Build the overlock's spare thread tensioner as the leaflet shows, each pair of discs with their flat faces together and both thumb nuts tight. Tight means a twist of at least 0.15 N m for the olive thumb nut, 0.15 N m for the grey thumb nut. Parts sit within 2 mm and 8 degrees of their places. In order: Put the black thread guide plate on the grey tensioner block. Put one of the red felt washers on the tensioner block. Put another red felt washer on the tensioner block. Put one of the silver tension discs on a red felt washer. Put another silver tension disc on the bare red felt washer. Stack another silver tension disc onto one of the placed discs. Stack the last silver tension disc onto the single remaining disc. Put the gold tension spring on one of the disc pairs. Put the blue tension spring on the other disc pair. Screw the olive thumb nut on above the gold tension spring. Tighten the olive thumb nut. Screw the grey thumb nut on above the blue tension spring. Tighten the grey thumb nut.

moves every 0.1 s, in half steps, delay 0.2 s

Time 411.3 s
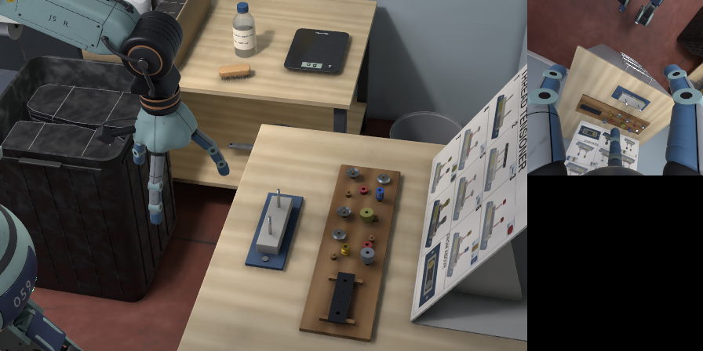C542 R458732506500600501524499597142t500418647i571541647m429541647e376644521

hold
B501502500
B505507500
B510514500
B514520500
B518525500
B521530500
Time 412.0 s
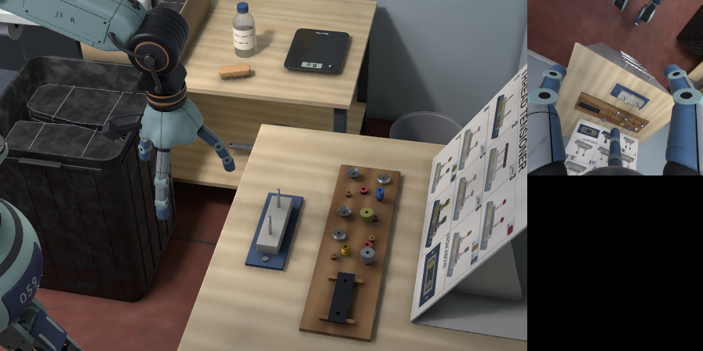C542 R461732509500600501524499597142t500418647i571541647m429541647e378644523

B523532500
B523533500
B523533500
B522532500
B520528500
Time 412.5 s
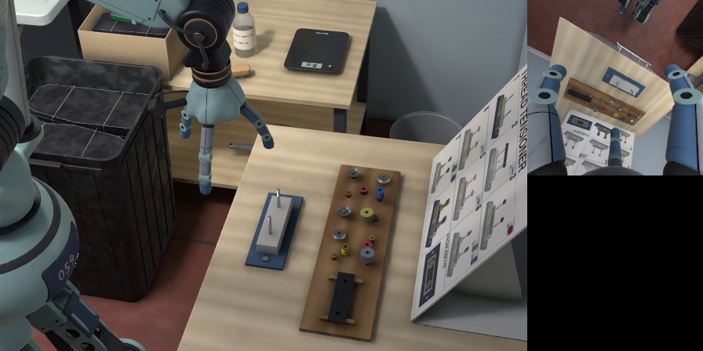C542 R478732523500600501524499597142t500418647i571541647m429541647e393644536

B517524500
B513519500
B509512499
B504505499
hold
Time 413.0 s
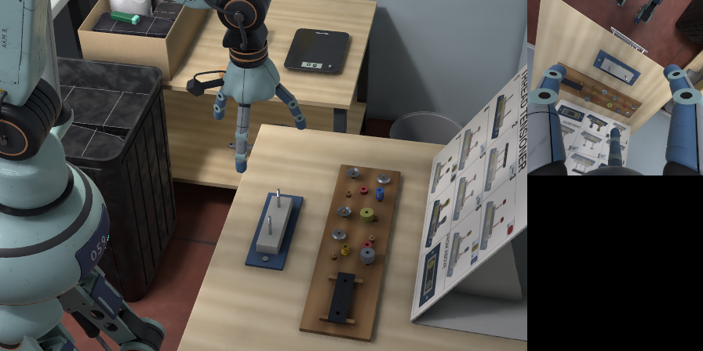C542 R490733534500600501524499597142t500418647i571541647m429541647e407644548

hold
hold
hold
R505506496500506500500t500503500i497498500m503498500
R509510489500512500500t500512500i490494500m510494500
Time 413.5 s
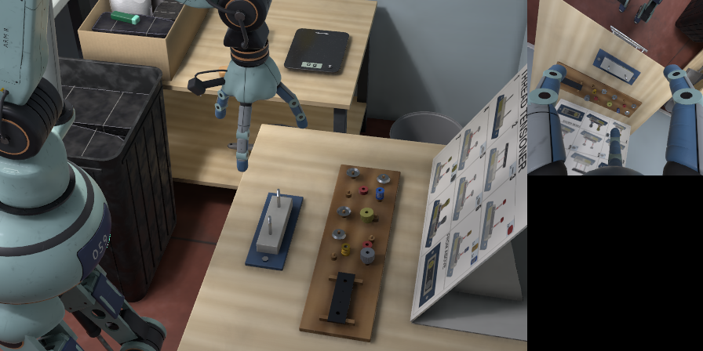C542 R490732534500600501524499597142t500418647i571541647m429541647e408644549

R514516482500518500500i490494500m510494500
R518520476500524500500t500510499i491495499m509495499
R525528470500532500500t500506500i491495500m509495500
R530532465499538498500t500505500i490495500m510495500
R531534462499540498500t500505500i490494500m510494500
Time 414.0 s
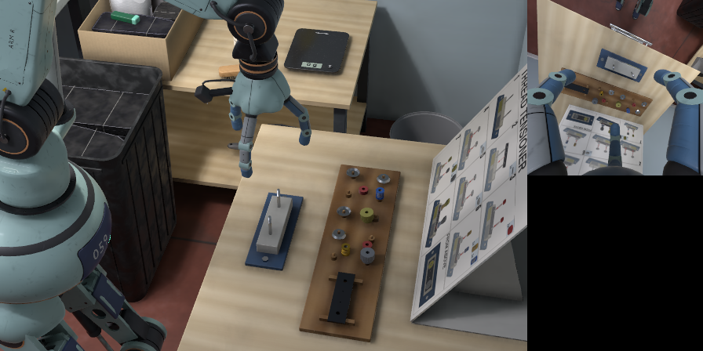C542 R494736530500600501540499592119t500432647i558534647m442534647e412645548

R531536462498542501500t500507500i490494500m510494500
R533536462498542501500t500508500i490494500m510494500
R533536462500542500500t500508500i490494500m510494500
R532536460499542498500t500508500i490494500m510494500
R532536460499542498500t500509500i490494500m510494500
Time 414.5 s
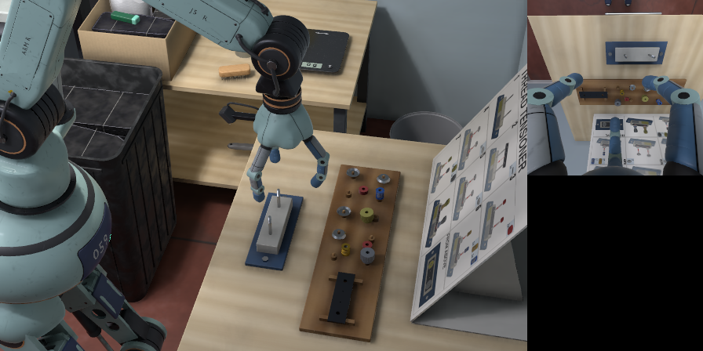C542 R503746520500600501572500569089t500442647i543525647m457525647e424650543

R533536462499542498500t500509500i491495500m509495500
R533536462498542501500t500511500i495497500m505497500
R533536462498542501500t500512500i497498500m503498500
R531538462499542498500t500501500i498499500m502499500
R529538463499542498500t500507498i488493496m512493496
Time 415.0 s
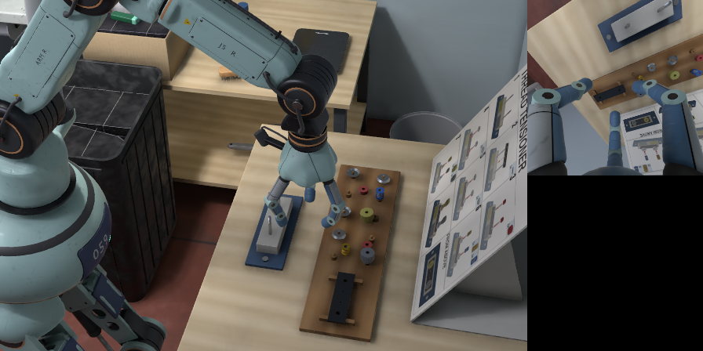C542 R512756509499600500594501535061t500457647i531518647m469518647e436657537

R529540463499542498500t500505500i499500500m501500500
R528542465498540499500t500509498i492496497m508496497
R526544468498540501500t500502501i505503502m495503502
R524542473500536500500
R520540476499530498500
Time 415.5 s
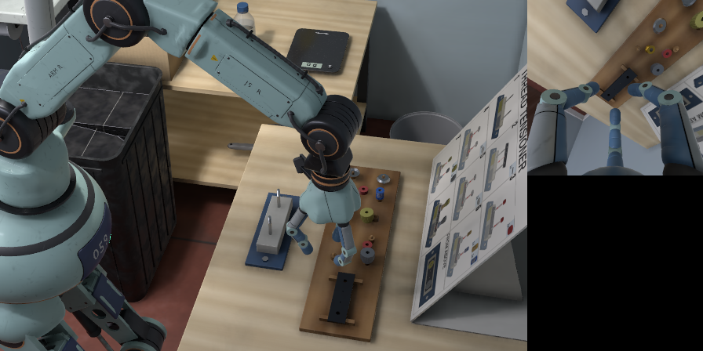C542 R520768498500600500600500495043t500467646i524514645m476514645e446667530

R516534481499516498500
R511528487i501501500
R507522490
R506516492
R505512495
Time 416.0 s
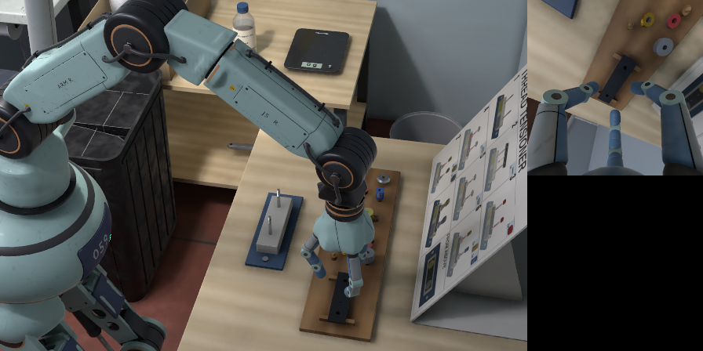C542 R525777493500600500597501477052t500466647i529517647m471517647e453675525

R503508497
R502504499
hold
R500500500
hold
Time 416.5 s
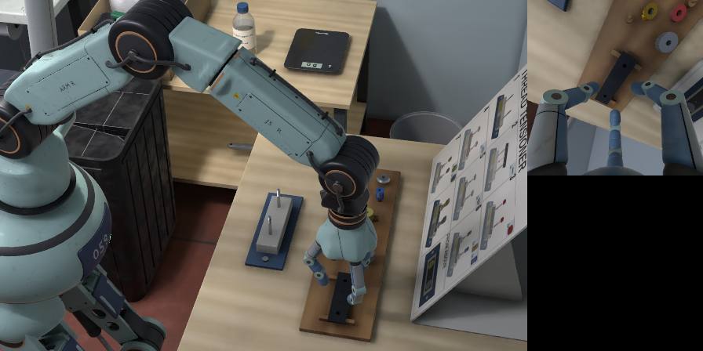C542 R526780492500600500597500478052t500466647i530517647m471517647e454678524

hold
R502516501500502500500
R503534503
R503544503
R503540503
R502532501
R500522500
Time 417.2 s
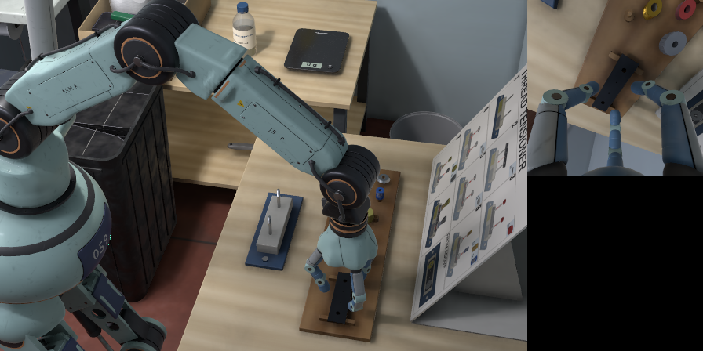C542 R526786492500600500597500477052t500466647i530517647m471517647e456680524

hold
R500502500
hold
hold
Rt500513500i490494500m511494500
hold
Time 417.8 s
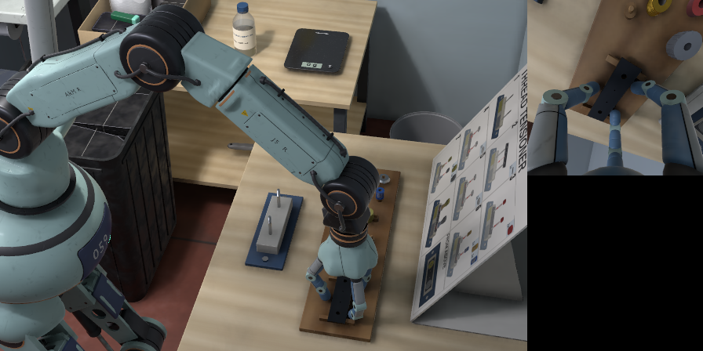C542 R526791493500600500597500477052t500466647i530517647m471517647e458683523

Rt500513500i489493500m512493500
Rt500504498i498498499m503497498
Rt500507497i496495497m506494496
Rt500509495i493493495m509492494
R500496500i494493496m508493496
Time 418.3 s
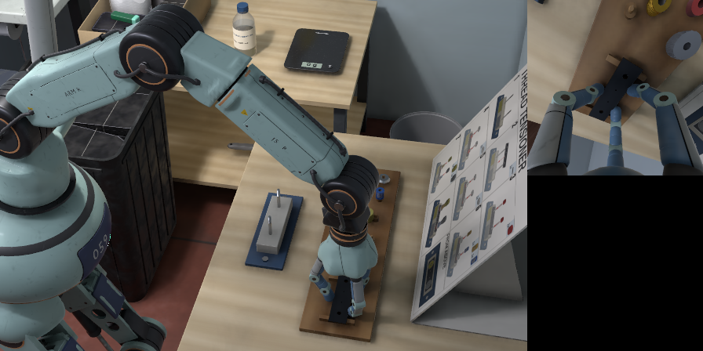C542 R526790493500600500597500477038t500473648i523515648m477515648e458682523

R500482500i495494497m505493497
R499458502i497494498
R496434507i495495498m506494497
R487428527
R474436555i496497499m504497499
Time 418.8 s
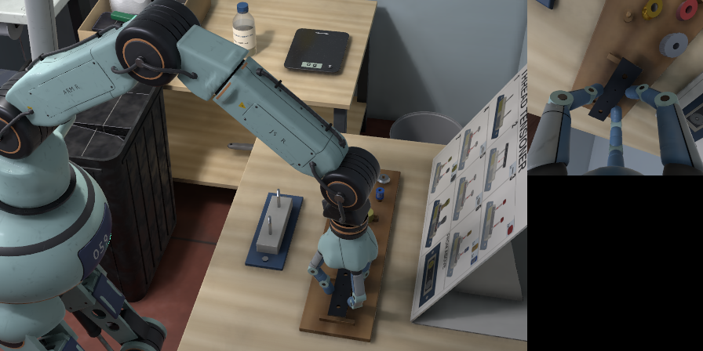C542 R526784493500600500597500477034t500472647i520514645m481513645e457680524

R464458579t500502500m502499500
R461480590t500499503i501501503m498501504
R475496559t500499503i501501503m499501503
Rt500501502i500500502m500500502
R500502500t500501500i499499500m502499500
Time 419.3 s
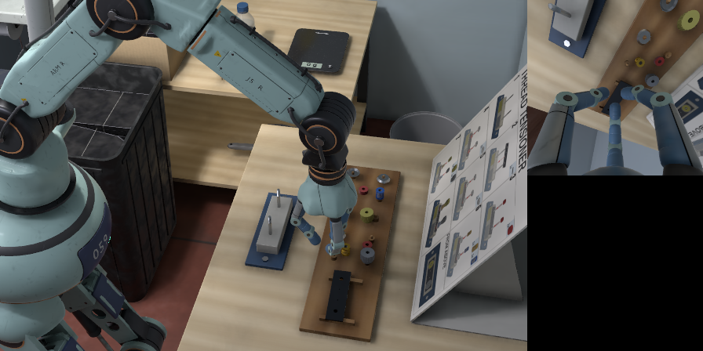C542 R518772511500600500597500477021t500481646i516510645m485509646e447666534

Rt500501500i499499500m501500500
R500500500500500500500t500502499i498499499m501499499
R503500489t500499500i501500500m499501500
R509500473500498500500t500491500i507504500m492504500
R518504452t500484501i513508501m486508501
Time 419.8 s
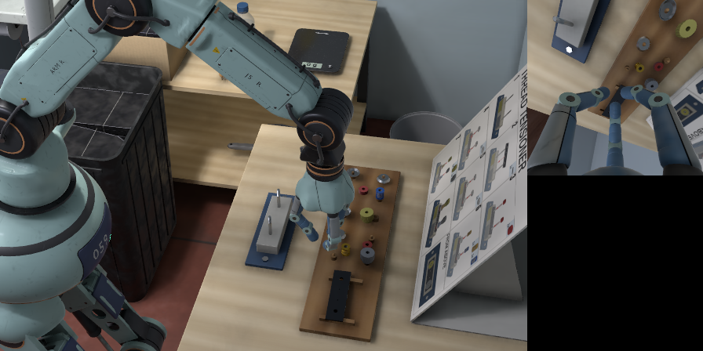C542 R518772511500600500597500477018t500483646i515509646m486508646e446665535

R525510435500498500500t500486500i513507500m486508500
R524520435500496500500m491505500
R519530449i504502500
R512530468
R506526484
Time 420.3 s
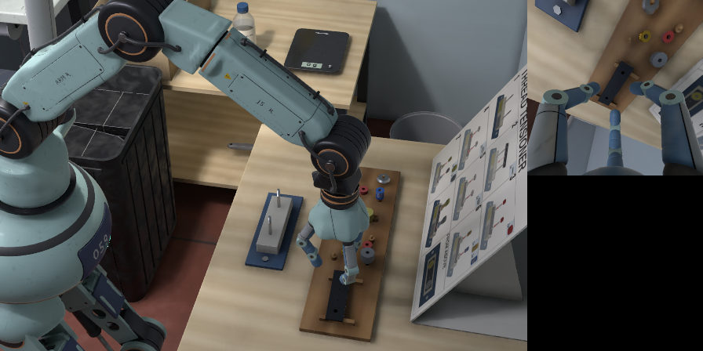C542 R523776497500600500598500479050t500466646i529516646m471517646e451672528

R502518493
R501510498
R500504500
hold
R500500500500498500500
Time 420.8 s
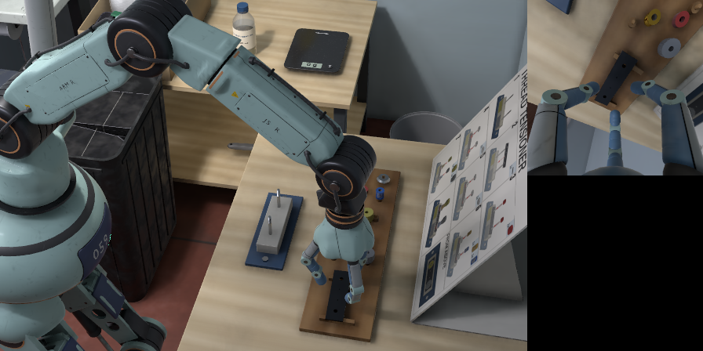C542 R525781493500600500598500479052t500466646i530517647m471517646e454677525

hold
hold
R500516500
R502530499
R504538499
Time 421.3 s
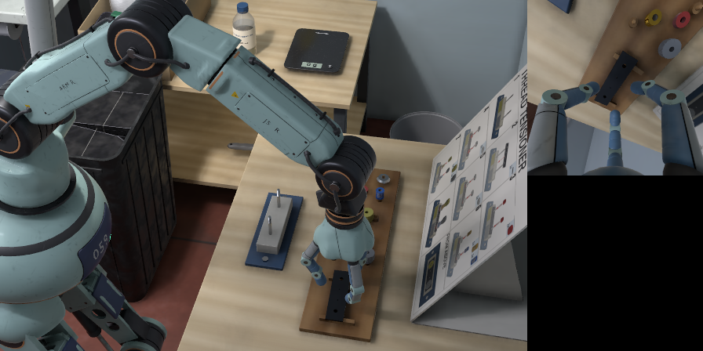C542 R525781493500600500598500480052t500466646i530517647m471517646e454677525

R502540499
R501530502
R500518500
R500510500
hold
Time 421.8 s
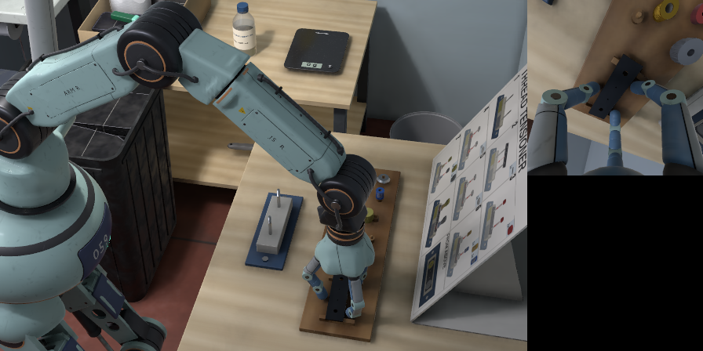C542 R525790493500600500598500480052t500466646i530517647m471517646e457681524

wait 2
Rt500511500i490495500m510494500
hold
Rt500512500i490495500m510494500
Rt500497500i490494500m499500500
Rt500504498i497497498m504496498
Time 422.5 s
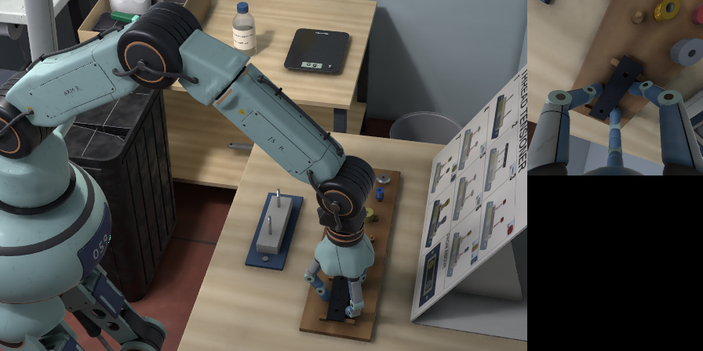C542 R525791493500600500598500480041t500472647i525515647m476514647e457681523

Rt500509496i494495496m508493495
Ri496496496m508494496
Ri496495498
Ri498494499m504494499
hold
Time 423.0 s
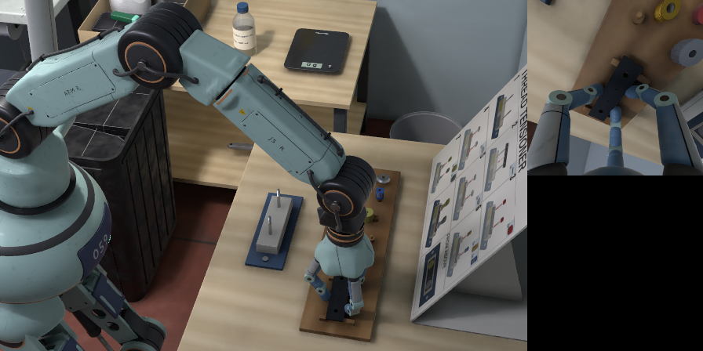C542 R525791493500600500598500480035t500472647i520514645m480513645e457682523

hold
R499490498
R500472500i498493498m503493498
R499446502
R493428512
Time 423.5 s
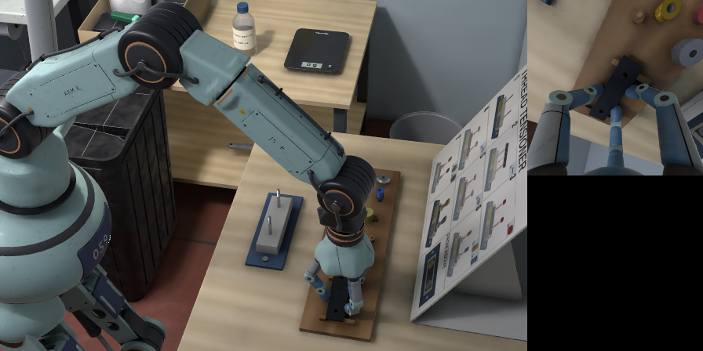C542 R525790493500600500598500480035t500472647i521513646m480513646e457681523

R482428538
R471442566500502500500m502493498
R463466585
R460486594500502500500
R460498596
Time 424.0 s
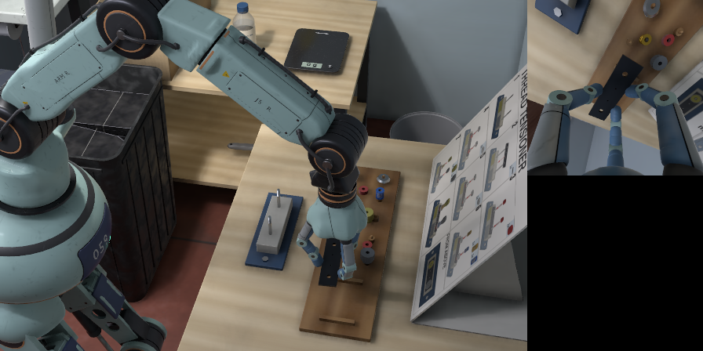C542 R521774501501600500598499480035t500471647i521513646m480513646e449670530

R460502594502502501500i499494499m501493498
R459502592
R463502583502502499500
R472502564i494496497m506496497
R483500542
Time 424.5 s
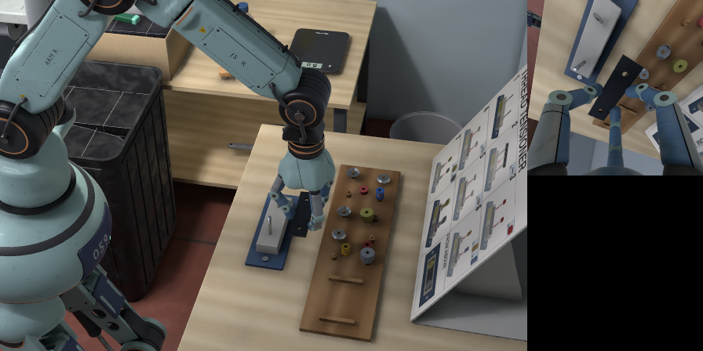C542 R510772527501600500598499478035t500471647i521513646m480512646e440659542

R491500519
R497500505501500502500
hold
Ri497495498m504494498
R500500500
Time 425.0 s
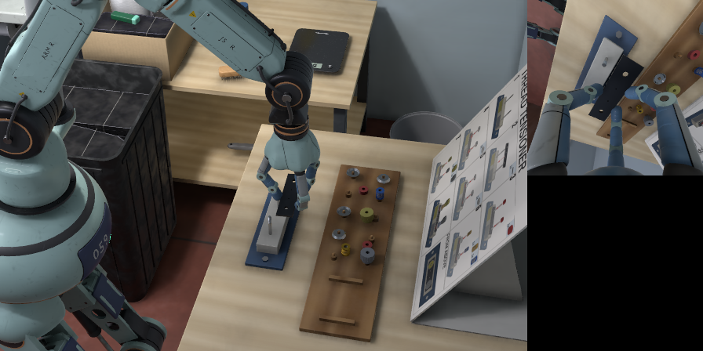C542 R505773537501600500597499477033t500472647i519513645m481514645e436656546

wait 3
Ri498494499m503493498
hold
R492500500501500502500
R481502499
R471504500501502504500
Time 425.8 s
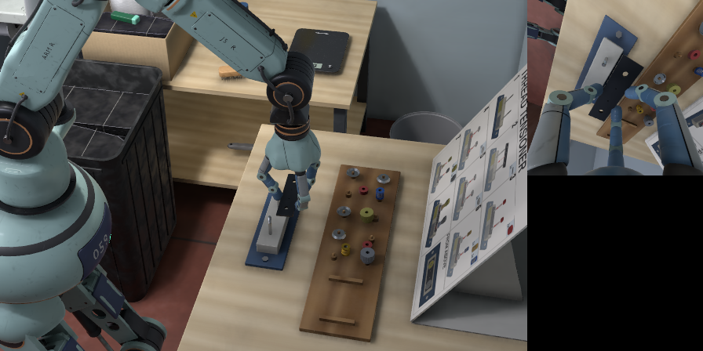C542 R506773537500600500597500477033t500472647i519513645m481513645e437656546

R466504499500502506500
R475510499
R487514499501500502500
R496510501501500502500
hold
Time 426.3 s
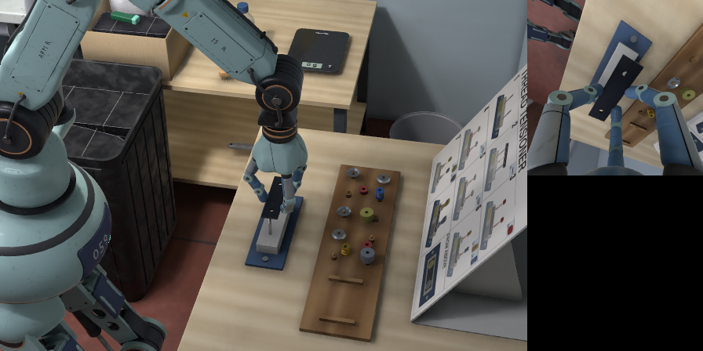C542 R499774537497600500597503476033t500472647i519513645m481513645e434655546

hold
Rm502493498
R500500500
R500504500
R500508500
R500510500i496496498m505495498
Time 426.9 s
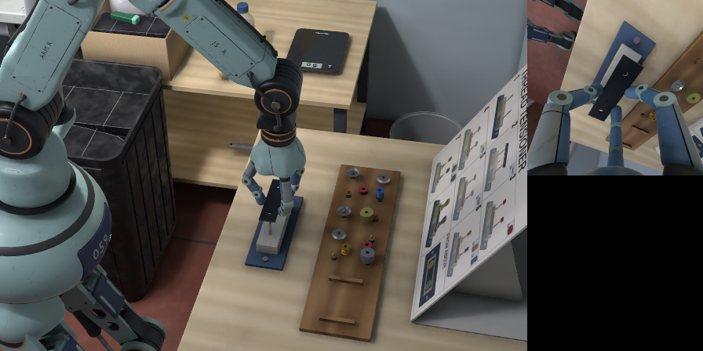C542 R498776537496600500597504476033t500472647i519513645m481513645e435655546

R500510500
R500510500
R500510500
R500510500
R500510500
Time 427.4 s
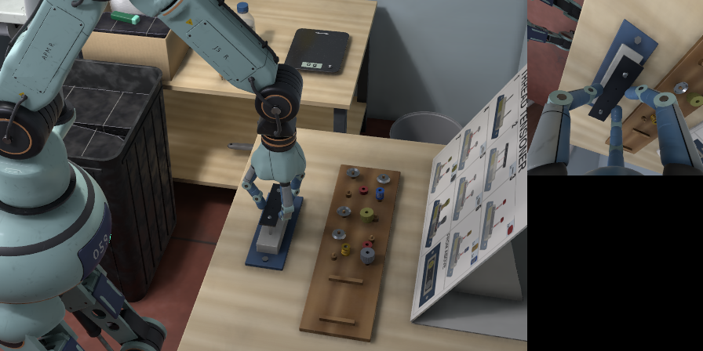C542 R498779537496600500597504476033t500472647i519514645m482513645e437656545

R500510500
R500510500
R500510500
R500498500
hold
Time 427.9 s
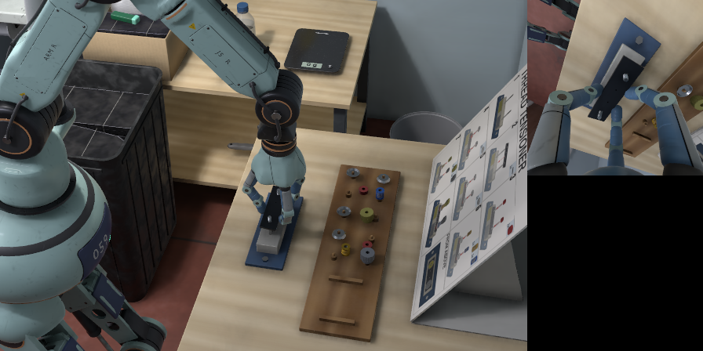C542 R498781537496600500597504476030t500474646i518513645m483513645e438657545

hold
hold
hold
hold
R498496501500500494500
R498496501500500485500
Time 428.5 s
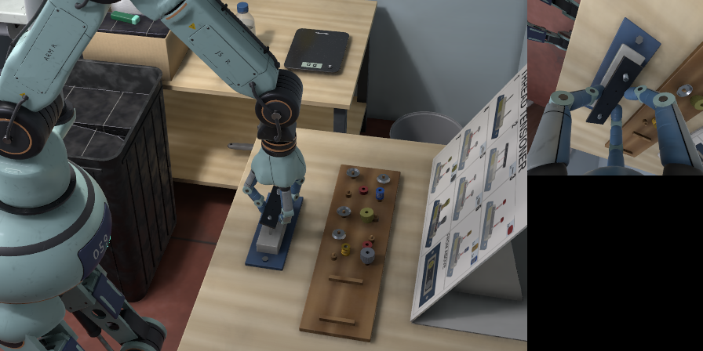C542 R498781537496600500597504476028t500475646i517513645m484512645e438657545

R498496501501498481500t500506499i497496499
R498498501502498479500i497496499m503496499
R496498499502498477500t500505499
R496498501502498477500t500505498i497496498m504496498
R496498501501500481500i496495498m504496498
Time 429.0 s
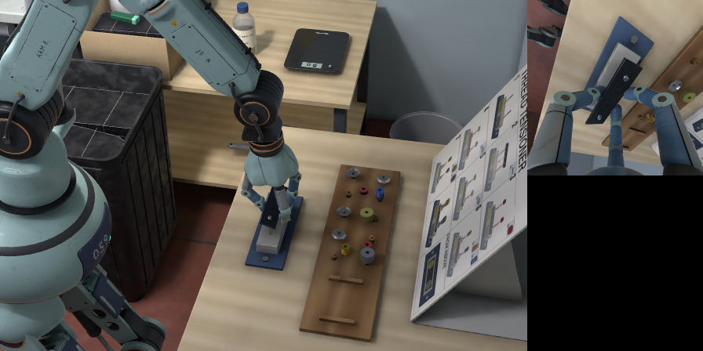C542 R498781537512599501597489477025t500478646i517512645m484511645e433654545

R496498501500500484500t500504499
hold
hold
Rt500503499m504496498
Ri496495498
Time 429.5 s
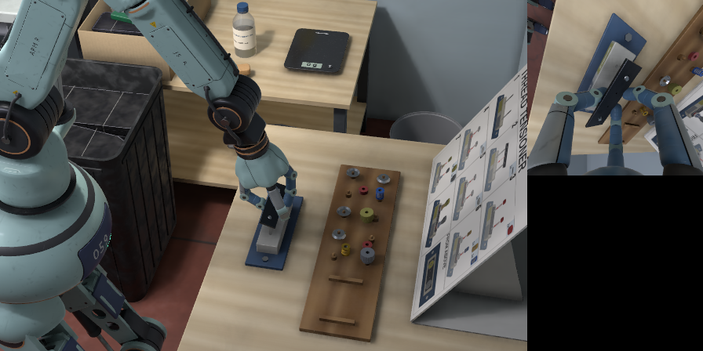C542 R498780537526597501594475477021t500482645i516511645m485510644e428651545

hold
R498500501501500502500t500499500i499497499m501498500
R498498501500500506500t500495501i504500501m495501501
R498498501499500513500t500492502i507502502m491503502
R498498501499500519500t500492502i507502502m491503502
R500498500498502521500i507501501m493502501
R502498499498502521500i505500500m495501501
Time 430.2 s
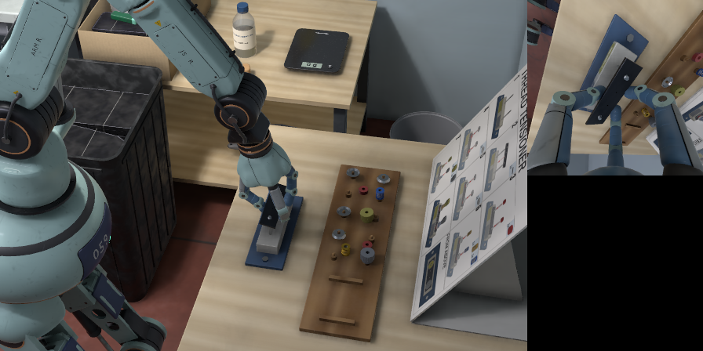C542 R498780537520598501596481478031t500476646i520513646m480513646e429652545

R502498499498502517500t500499500i504500500
R502498499497500513500i501500500m501500500
R502498499t500501500i499500500
R502500501501500502500t500502499i498500500
R500500500
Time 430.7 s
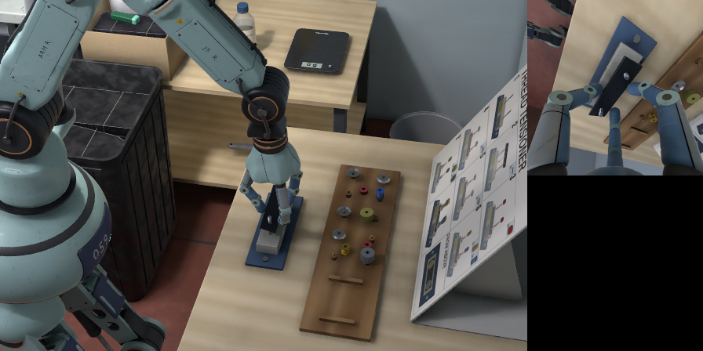C542 R498780537504600499597496477042t500471647i526514647m475514647e434655546

hold
Rt500503499
R502502501
R502504501
R500504500t500503499
R500504500
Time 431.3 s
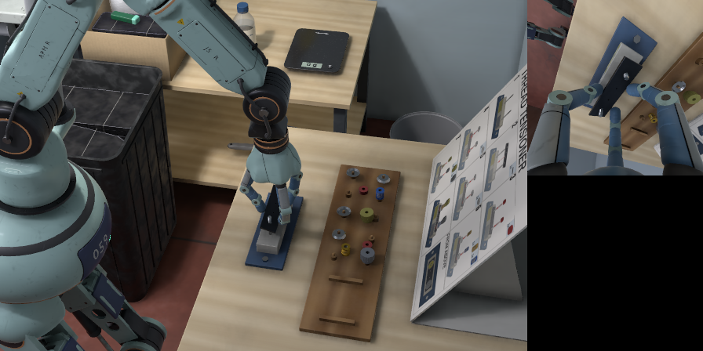C542 R498780537504600499597496477040t500472647i524514647m476514647e434655546

Rt500504499
hold
hold
R502504499
R502508499501500502500
R500510500
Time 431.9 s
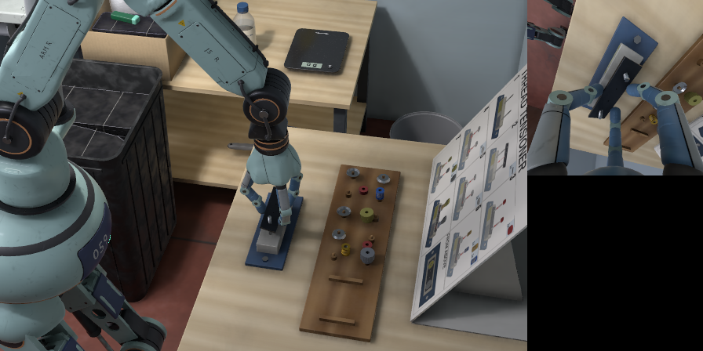C542 R498781537504600499597496477039t500472647i524514647m476514647e435655546

R500510500501500502500i500499500m500499500
R498510501501500502500
R498512501501500502500
R500512500501500504500
R500510500t500499501
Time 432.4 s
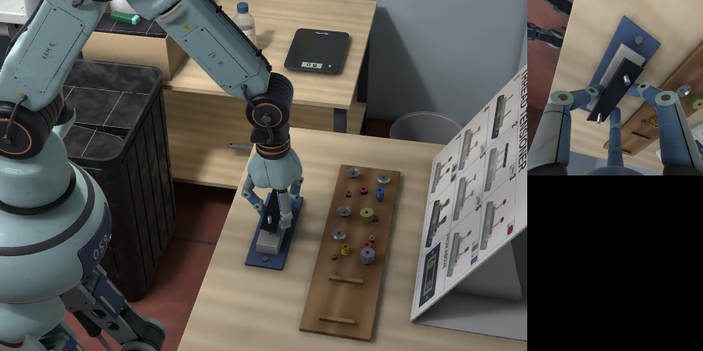C542 R498783537502600500597498477037t500475646i524514647m476514647e437657545

R500506500
hold
R500500500t500499500
Rm501499499
Ri499499499
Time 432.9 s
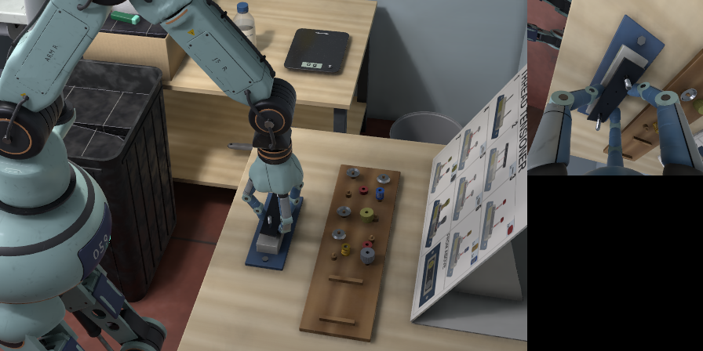C542 R498785537500600500597500477038t500474647i524514647m476514647e439658545

hold
Rt500501499
hold
hold
hold
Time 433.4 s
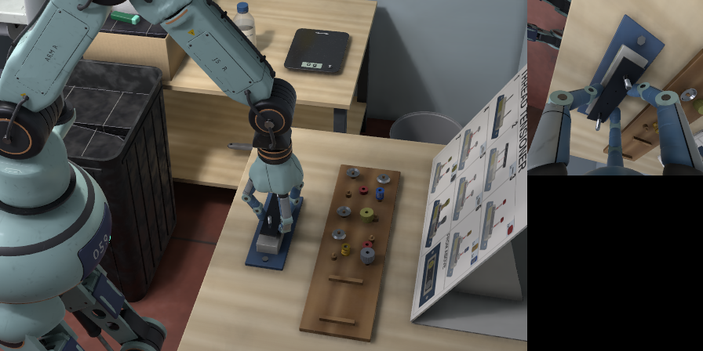C542 R498785537500600500597500477038t500472647i523514646m477514646e439658545

Rt500494500i505502500m495503500
Rt500493500i506503500m494503500
Rt500493499i507503500
Rt500498500i503502500
Rt500501500
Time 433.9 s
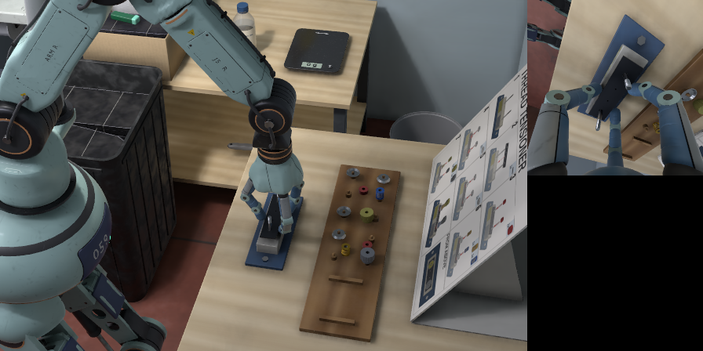C542 R498785537500600500597500477046t500468646i527515646m473516646e439658545

Ri499500500m501500500
Rm501500500
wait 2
R500484500
R500464500500498500500
R508442498500488500500
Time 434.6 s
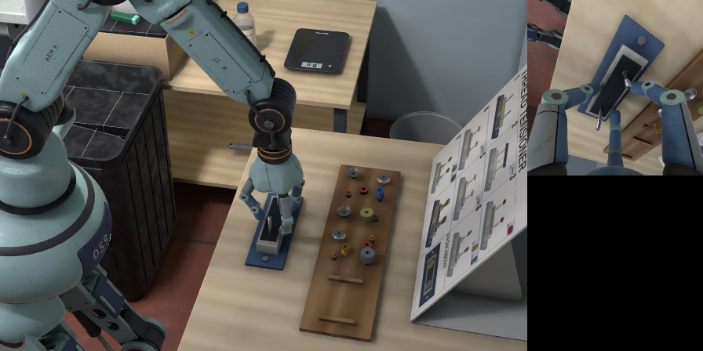C542 R498785537500600500597500477050t500467646i529517646m472517646e439658545

R519434493501474502500
R551460482499456502500
R582494473498440501500
R597510469500432500500
R597512467500434500500
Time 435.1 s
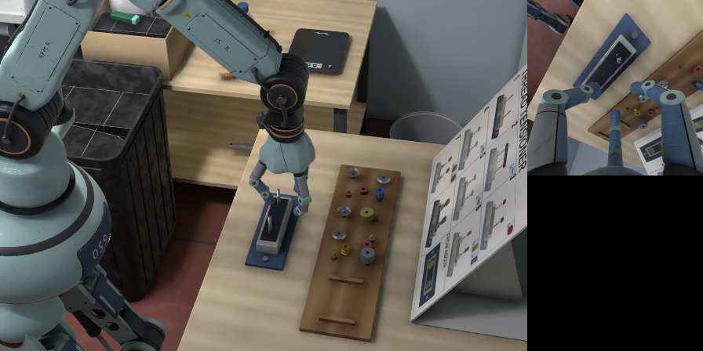C542 R506772535500600500600500503050t500467646i529517646m472517646e435655545

R595514467500434500500
R590518471500436500500
R574524475499444498500
R555530481499456498500
R532530489499470498500
